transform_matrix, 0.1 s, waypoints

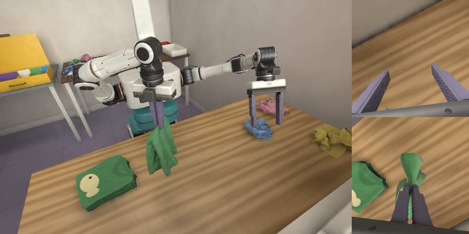R 487 -106 1070, 0 0 -100, 67 74 0, 7. L 611 296 1010, 44 -16 -88, -35 -94 0, 91. Base. Camera 960 -233 1450, -75 31 -59, 42 91 -6
right matrix: -0.745 0.667 -0.003 0.487 0.667 0.745 -0.002 -0.106 0.001 -0.004 -1.000 1.070; gripper: 0.007
left matrix: 0.827 -0.349 0.442 0.611 -0.308 -0.937 -0.164 0.296 0.471 -0.001 -0.882 1.010; gripper: 0.091
base: 0.000 0.000 0.000

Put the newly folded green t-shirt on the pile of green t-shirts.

right matrix: -0.627 0.779 -0.003 0.482 0.779 0.627 -0.002 -0.115 0.000 -0.004 -1.000 1.073; gripper: 0.006
left matrix: 0.828 -0.342 0.444 0.611 -0.302 -0.940 -0.162 0.296 0.473 0.000 -0.881 1.010
